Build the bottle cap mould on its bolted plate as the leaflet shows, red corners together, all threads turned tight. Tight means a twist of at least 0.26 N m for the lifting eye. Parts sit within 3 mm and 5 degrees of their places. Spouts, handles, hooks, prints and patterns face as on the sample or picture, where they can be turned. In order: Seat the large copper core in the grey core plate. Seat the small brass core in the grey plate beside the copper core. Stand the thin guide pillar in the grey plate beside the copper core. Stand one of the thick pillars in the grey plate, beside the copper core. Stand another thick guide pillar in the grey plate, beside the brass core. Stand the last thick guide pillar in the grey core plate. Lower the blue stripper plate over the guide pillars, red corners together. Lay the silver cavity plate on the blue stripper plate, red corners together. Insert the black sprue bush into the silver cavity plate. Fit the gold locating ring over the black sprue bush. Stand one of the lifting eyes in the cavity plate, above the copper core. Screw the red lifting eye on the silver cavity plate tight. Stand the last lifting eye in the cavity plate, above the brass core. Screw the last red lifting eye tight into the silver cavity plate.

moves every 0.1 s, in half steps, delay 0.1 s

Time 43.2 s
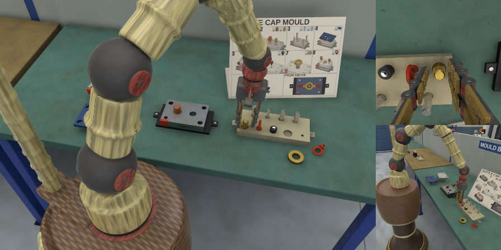C548 R548720454500600500402500522034e502568407

hold
hold
R499496498500500500466
hold
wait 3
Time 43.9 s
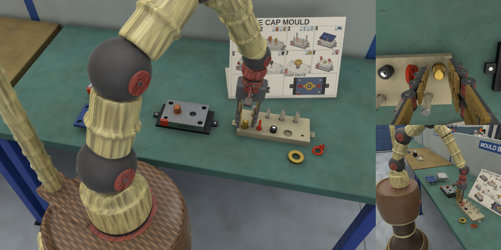C548 R548720454501600500402501522034e501568408

hold
hold
hold
hold
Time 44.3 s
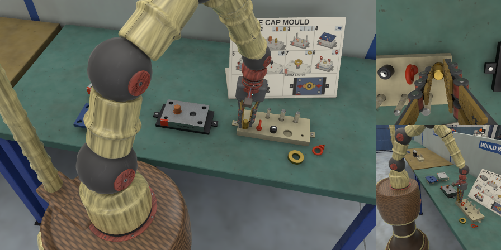C548 R548720454501600500402501522019e501568408

hold
hold
hold
R499486498
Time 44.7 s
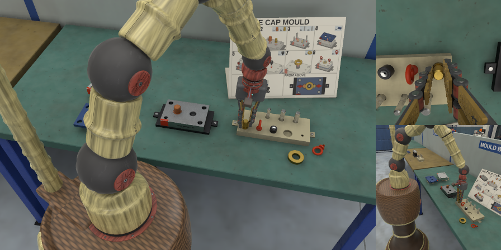C548 R548720454501600500402501522018e501568408

R499468498
R488448501
R472434506
R448438514
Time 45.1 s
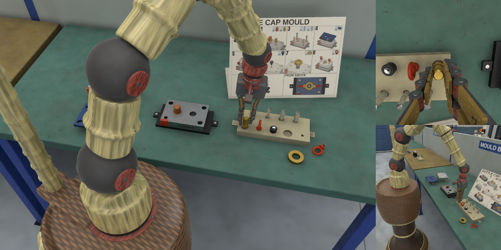C548 R547715454501600500402501522018e499565405

R425458520
R409482525
R402494526
R400498527
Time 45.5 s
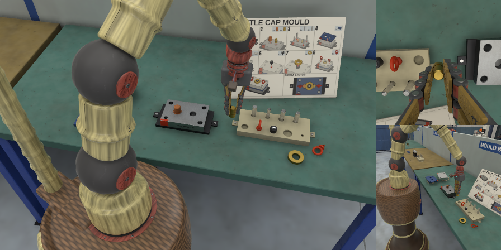C548 R533706458501600500402501522018e489559403

R402498526
R403502524
R407506522
R426514518
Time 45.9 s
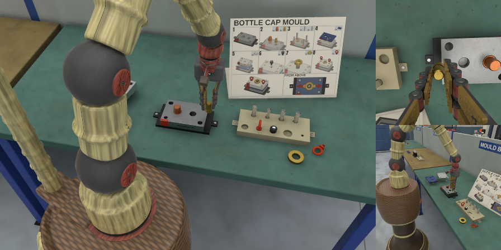C548 R513706464502600500402501522018e479557405

R453522510
R481522504
hold
R500500497501502502500
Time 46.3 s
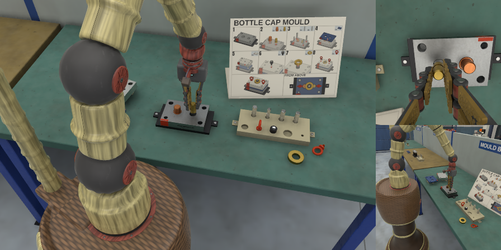C548 R502711467501600500402501522018e475558409

hold
hold
R499502498
R499510498
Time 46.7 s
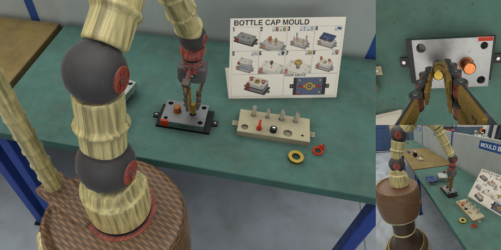C548 R502711467500600500403500522018e475558409

R500514497
R499512496
R499514496
R499522496
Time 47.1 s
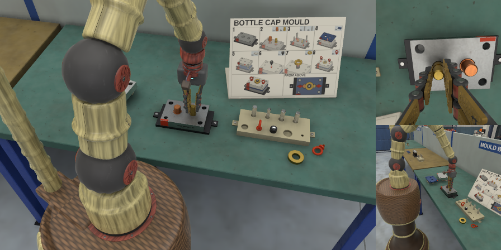C548 R501714467500600500403500522018e476560411

R499532496
R498534494
R498536494
R498538494
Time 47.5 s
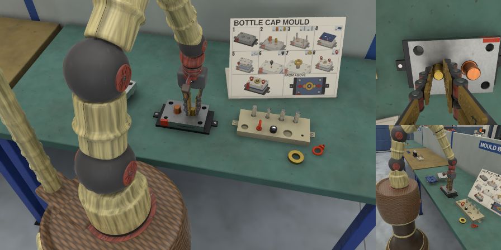C548 R501717467500600501403500522018e477562413

R498540494
R498536494
R498524494
R499510496
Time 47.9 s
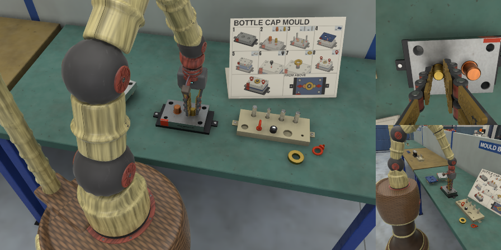C548 R501717467501600502402500522018e477562414

R499506496
hold
hold
R499506496500500500510
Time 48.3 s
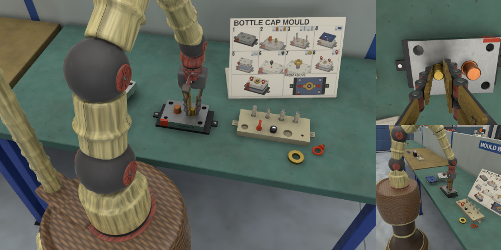C548 R501717467500600500402500522018e477562413

hold
hold
hold
R499504496
hold
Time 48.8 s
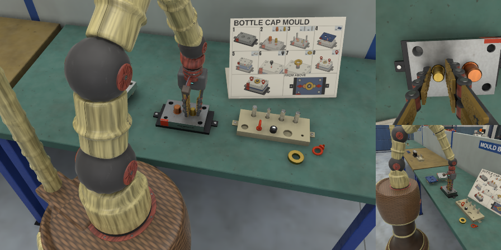C548 R501719467500600500402500522028e477562414

R499482496
R500460497
R508436497
R519422496
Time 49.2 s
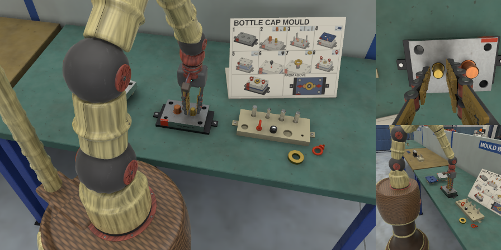C548 R501714467500600500402500522028e476561411

R546430495
R579452496
R606476499
R618492497
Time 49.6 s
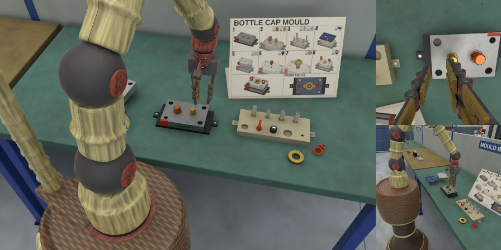C548 R513702466500600500402500522028e477555404

R619500496
R616500496
R615498494
R615498494
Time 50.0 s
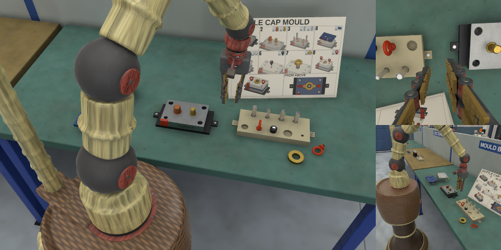C548 R537702466499600500403499522028e489560406

R618500495
R616504496
R599516496
R575536497
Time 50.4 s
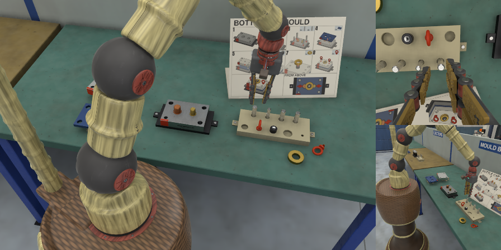C548 R561703465499600500403499522028e502566408

R542552496
R518556497
R502552499
R497548500
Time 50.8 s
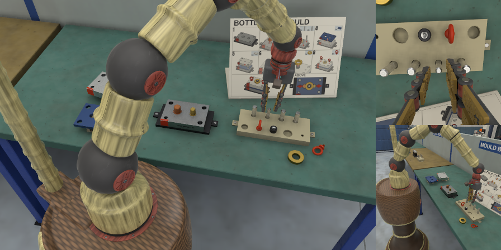C548 R569713465499600500403500522028e511574411

R497534500
hold
hold
hold
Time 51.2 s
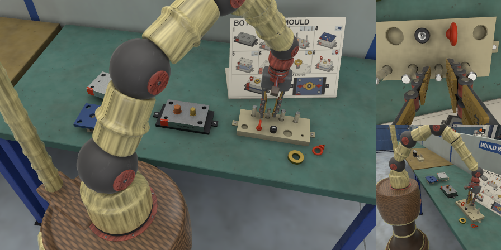C548 R569720465500600500402500522028e513578413

hold
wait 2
R497498500
hold
hold
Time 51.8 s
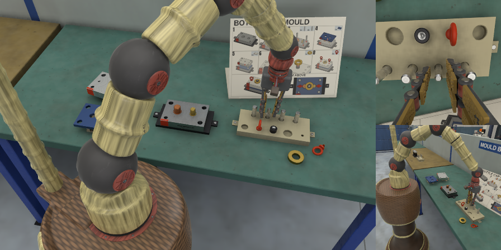C548 R569720465500600500402500522028e513578413

hold
R499496498500500500472
hold
hold
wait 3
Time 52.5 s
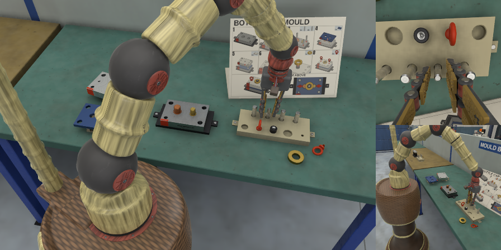C548 R569720465500600500402500522027e513578413

hold
hold
hold
hold
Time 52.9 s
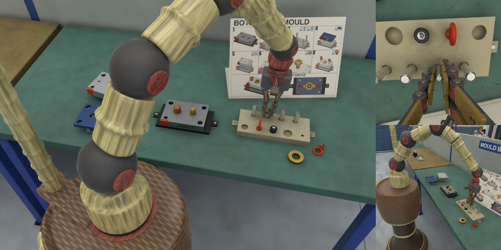C548 R569720465500600500402500522010e513578413

hold
hold
R496492498
R496472498
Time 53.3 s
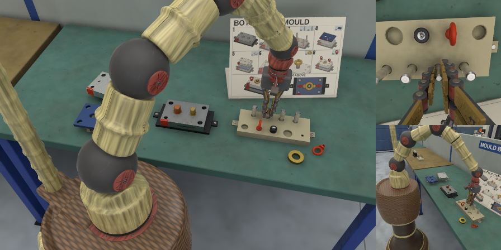C548 R569720465500600500403500522009e512578413

R496448498
R490426497
R480416497
R459418498
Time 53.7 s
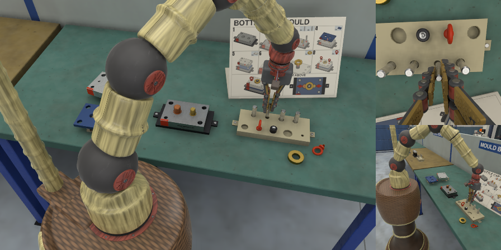C548 R568711465500600500403500522009e509573411

R432434498
R405462496
R388482496
R382496495
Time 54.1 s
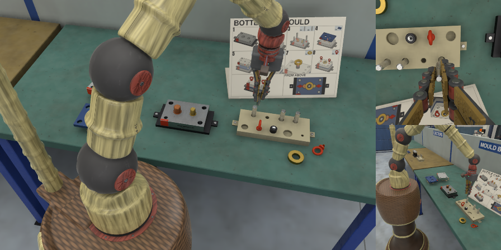C548 R556698465501600500403501522008e498563406

R382498495
R382500495
R382500495
R384500494
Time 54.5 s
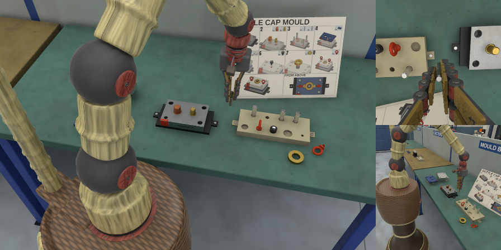C548 R532698465501600500403501522008e485557403

R382500493
R384498494
R382500493
R384500494
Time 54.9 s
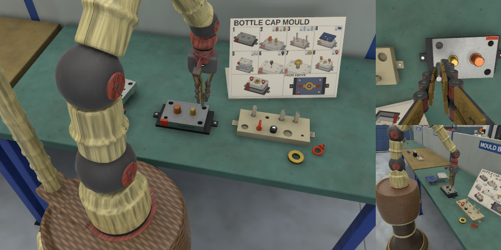C548 R510699464501600500403501522008e474553400

R386504495
R399518495
R416534495
R448544497
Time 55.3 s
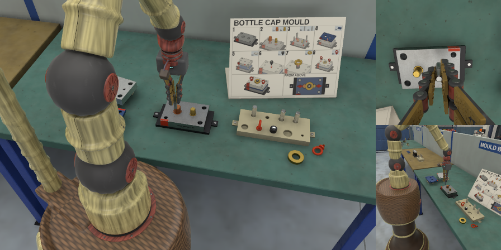C548 R484700464501600500403501522008e465551398

R476544498
R493528498
hold
R500496497
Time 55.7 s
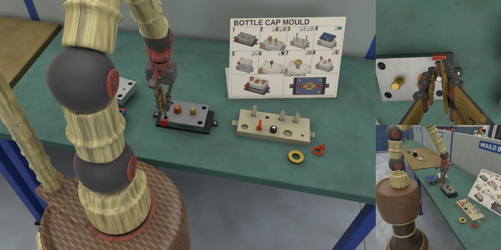C548 R477709463500600500402500522008e463555404

hold
hold
hold
hold
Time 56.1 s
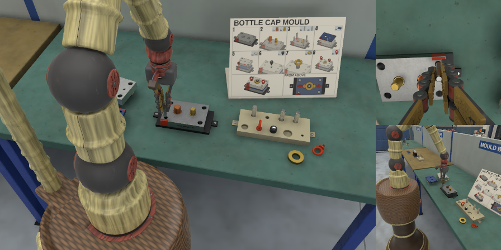C548 R477709463500600500402500522008e463555404

R503496498
hold
hold
hold
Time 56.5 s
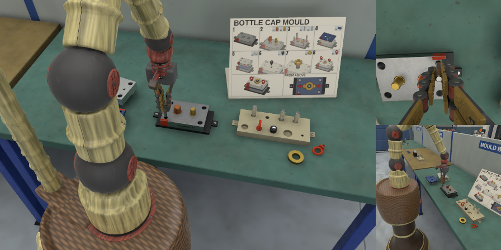C548 R477709464500600500402500522008e463555404

R499504498
R499512498503500500500
R500518497
R502518496
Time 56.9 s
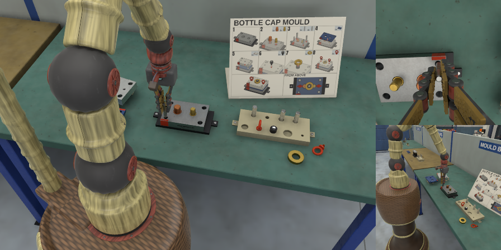C548 R477711464500600501402500522008e464555405

R501520494
R498526494
R499528496
R499530496
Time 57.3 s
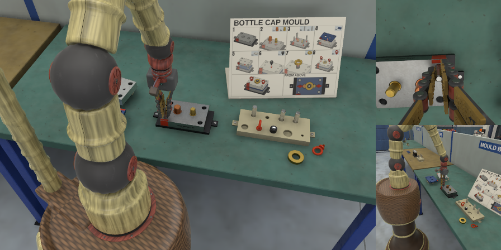C548 R477716463500600501402500522008e464558408

R499530496
R498534494
R498538494
R499534496
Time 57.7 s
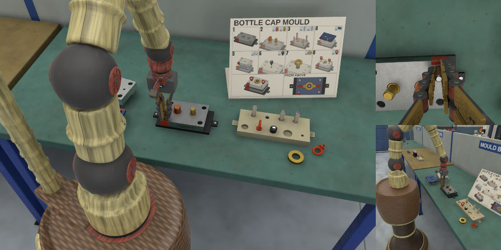C548 R477717464500600502403500522008e465559410

R499522496
R500510497
R500508497
hold
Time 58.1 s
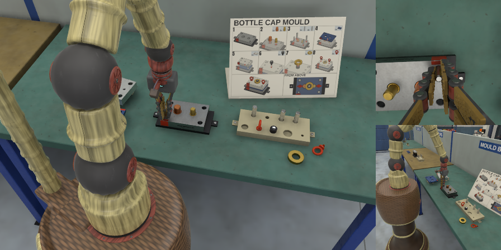C548 R477717464500600501402500522008e465559410

hold
R500508497502500499520
hold
hold
hold
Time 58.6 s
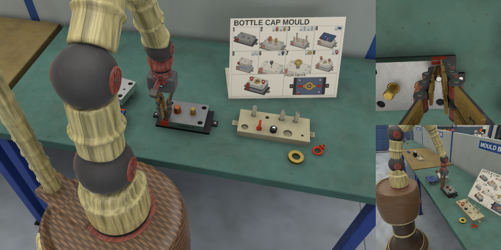C548 R477717464500600501402500522008e465559410

hold
R500504497
hold
R499496496
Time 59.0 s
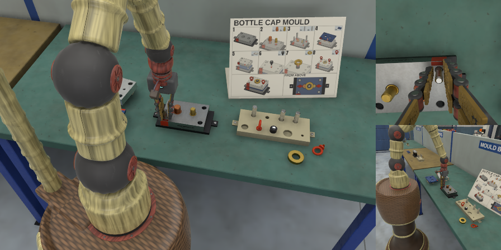C548 R477719464500600501402500522023e465560411

hold
hold
R500484497
R500464497
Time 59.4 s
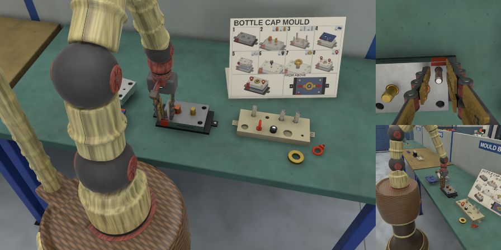C548 R477719464500600501402500522029e465560410

R502442499
R505426496
R524426499
R554440502498500501500
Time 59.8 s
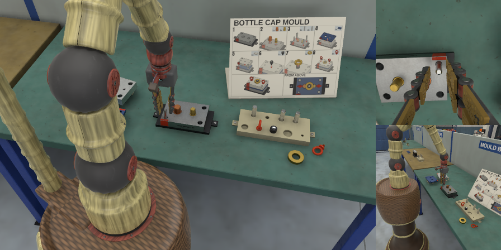C548 R477709464501600502402500522029e463554403

R584464505
R602486507
R608498505
R610500503
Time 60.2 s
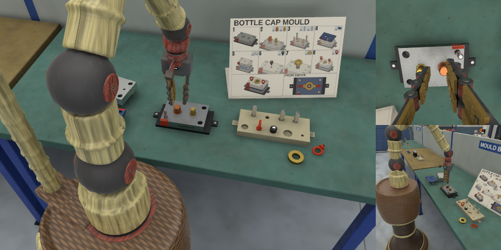C548 R492701465499600501402499522029e469552400

R610500503
R610502503
R610502503
R610502503
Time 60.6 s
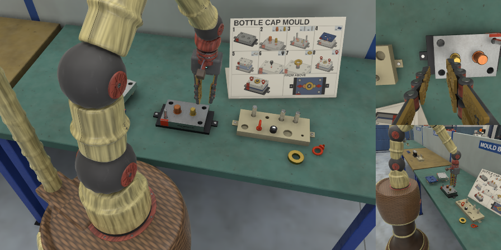C548 R515701466499600501402499522029e479556403

R611502505
R609502506
R608504505
R605506504
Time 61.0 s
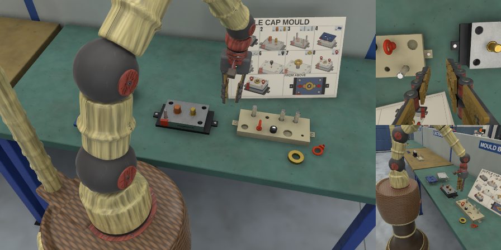C548 R537702467499600500402499522029e491561406

R587520503
R561540502
R532554499
R512554499
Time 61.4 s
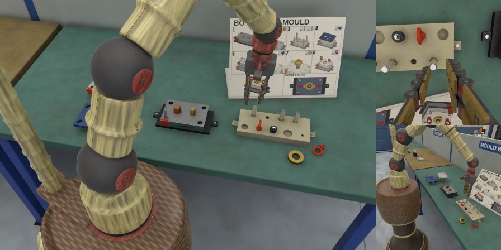C548 R556707468499600500402499522029e502568410

R500548500
R496542498
R498530497
R499514498
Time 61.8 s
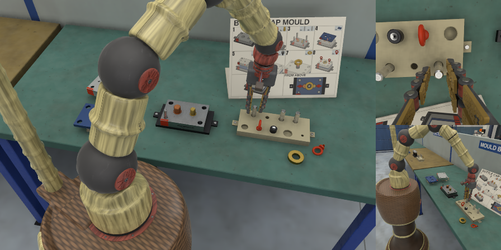C548 R557718468500600500402500522029e506574414

hold
hold
hold
hold
hold
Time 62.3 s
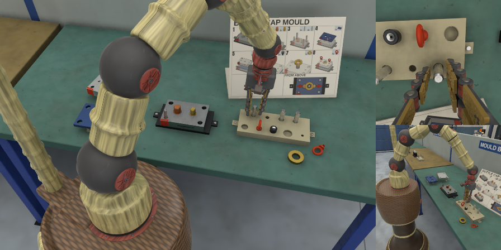C548 R557720468500600501402500522029e506575414

R498496497
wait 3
R500498497500500500471
hold
hold
R499496498
hold
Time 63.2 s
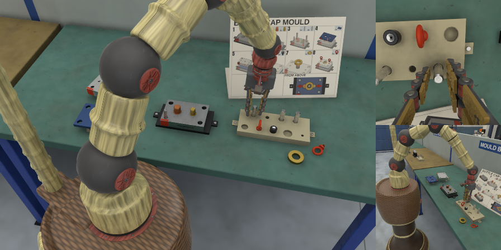C548 R557720468500600500402500522028e506575414

hold
hold
hold
hold
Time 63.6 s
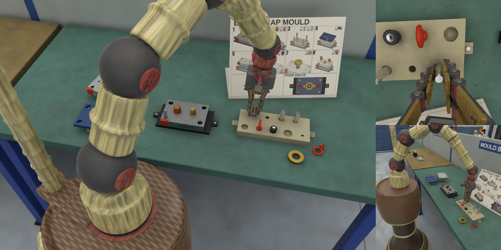C548 R557720468500600501402500522014e506575414

hold
R499492498
R499472498
R494450499
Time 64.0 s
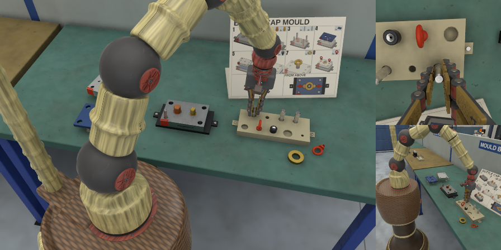C548 R557720468500600500402500522013e506575414

R478432501
R454430505
R426446510
R402470516
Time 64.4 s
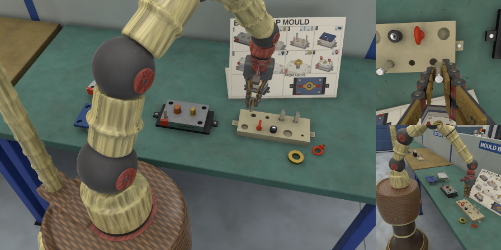C548 R553708468501600501403500522013e500568410

R389490518
R387494519
R389494518
R388494516500500503500
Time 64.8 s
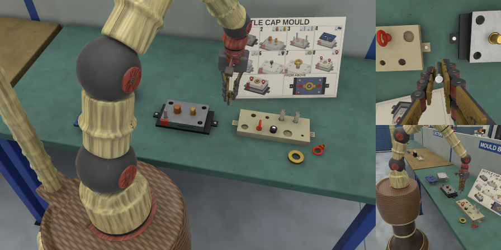C548 R534705472501600500402501522013e488562410

R388496516
R389494518
R389494518
R389494518
